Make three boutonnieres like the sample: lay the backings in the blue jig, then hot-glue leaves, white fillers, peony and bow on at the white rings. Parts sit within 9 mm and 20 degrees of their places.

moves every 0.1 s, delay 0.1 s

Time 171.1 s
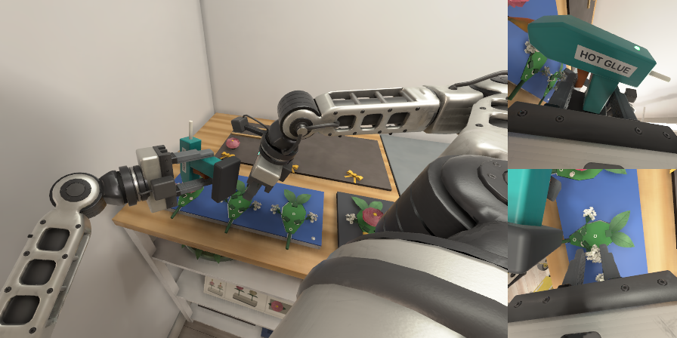C540 R496588334463592510523499597025e589533324 L478569335581517556507402520053e432583236 E454540

L500499500500500500500
hold
hold
L500500499500500500497
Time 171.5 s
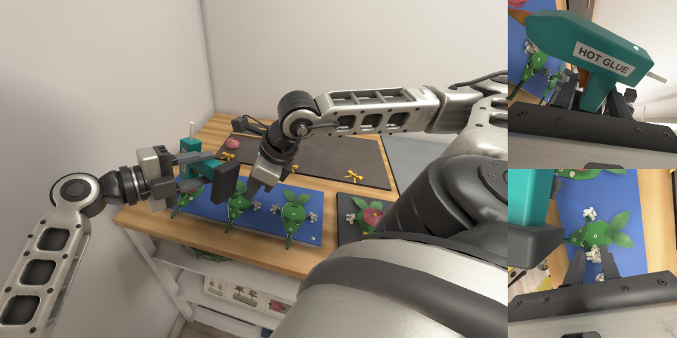C540 R496588334463592510523499597025e589533324 L478569335581517556507402520045e432583236 E454540

hold
L500500500
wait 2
L500499500500500500507
hold
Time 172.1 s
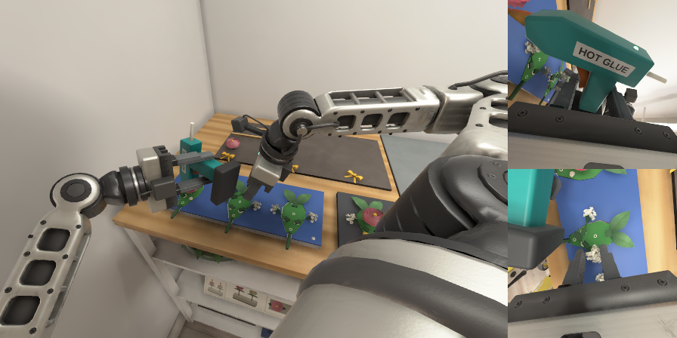C540 R496588334463592510523499597025e589533324 L478570335581517556507402520048e432583236 E454540

hold
hold
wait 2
L500489500
L500480498
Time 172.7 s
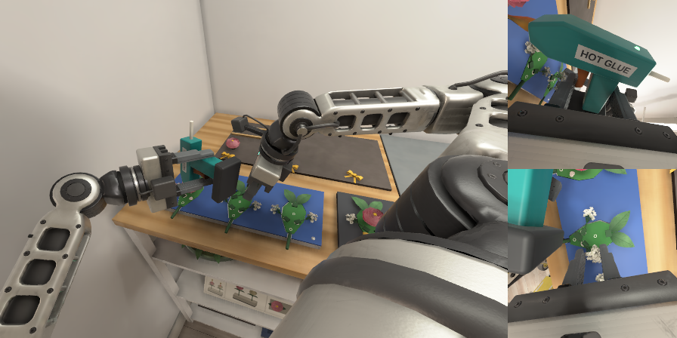C540 R496588334463592510523499597025e589533324 L478569335581518555507402520053e432583236 E454540

L498479491502499499500
R499500500 L495486481504498497500
R492500502 L492491465507497495500
R483500505500500501500 L489495450510496493500
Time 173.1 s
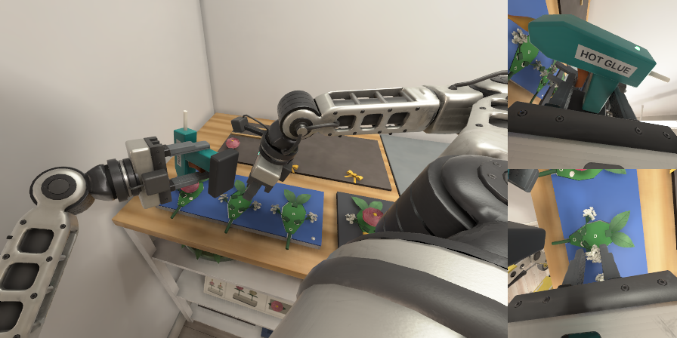C540 R496588334463592510523499597025e588533325 L476562329580513558504401517053e429587230 E454540

R469500510 L487497442512495492500
R457500514500500501500 L487497439511495493500
R450500516500500502500 L487499439506495499500
R451500515e454494524 L486501439499495506500
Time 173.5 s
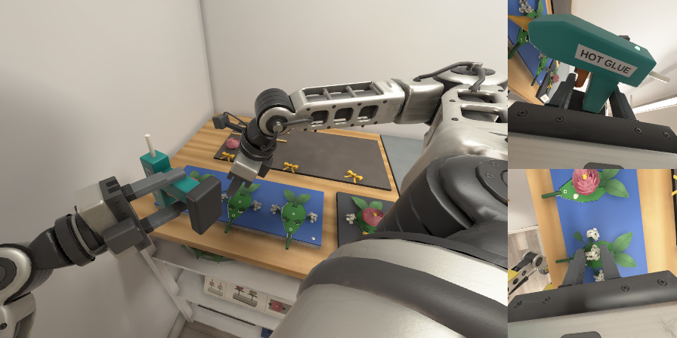C540 R484588338462592510523499597025e577532333 L472561308577498564495400503053e431597210 E454540

R463500511e465494516 L486502439495495509500e484498442
R477500507500500501500 L487505441494495510500e485494443
R490500504 L491514452494496509500e491493447
R497499501 L493523466495497507500e500491453
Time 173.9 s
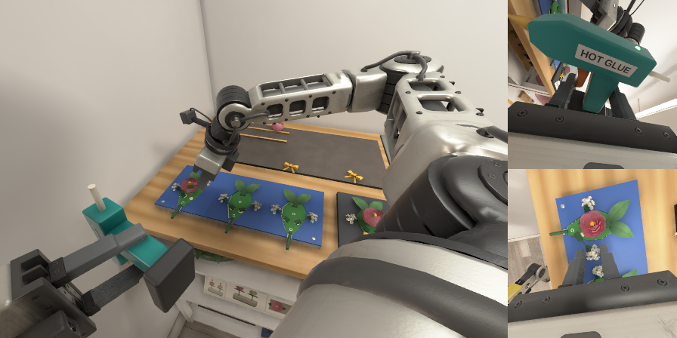C540 R468588342460591509523500597025e561530341 L466562280570511570507401508053e425596179 E454540

L496529482e508496465
R500500500 L498529493499500501500e511500479
L499522499
L500512500
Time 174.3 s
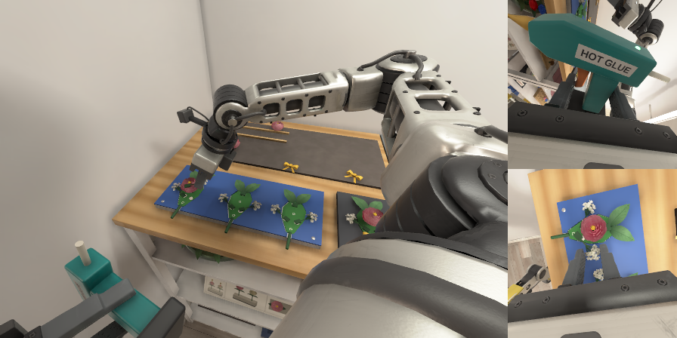C540 R467588343460591509523500597025e561530341 L464574273568517571511401512053e429596168 E454540

L500505500
hold
hold
hold
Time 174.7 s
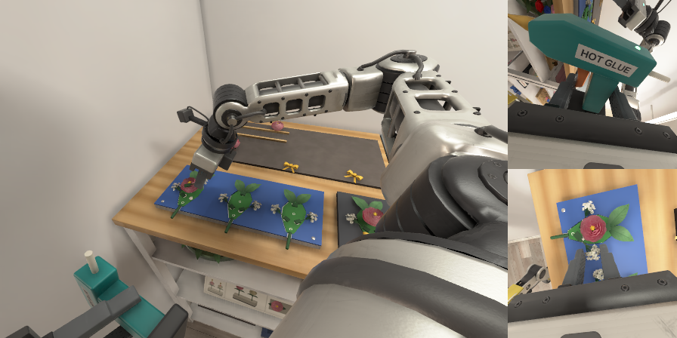C540 R467588343460591509523500597025e561530341 L464576273568517571512401512053e429596168 E454540

R501502496501500499500
R502505494501500498500
R501510495
R500515498
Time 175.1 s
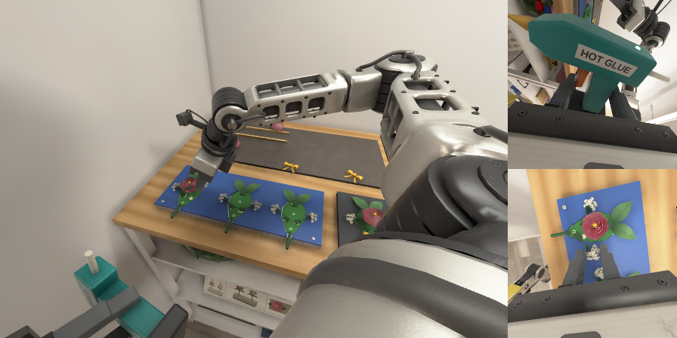C540 R468590341462592510523499597025e560530341 L464576273568517571512401512053e429596168 E454540

R500517500
R500515501
R500512502
R499509503
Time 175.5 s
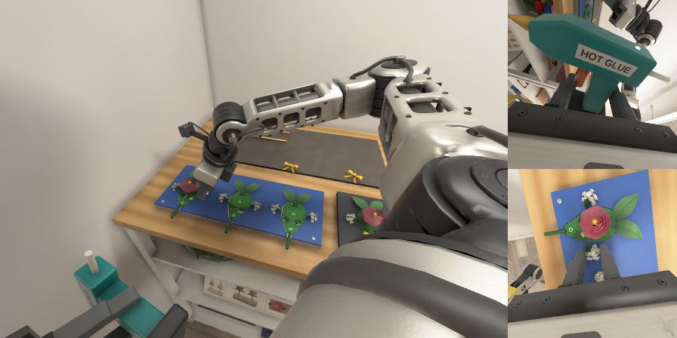C540 R468596341462592510523499597025e559532342 L464576273568517571512401513053e429596168 E454540

R499507503
R499505502
R500503501
R500502501
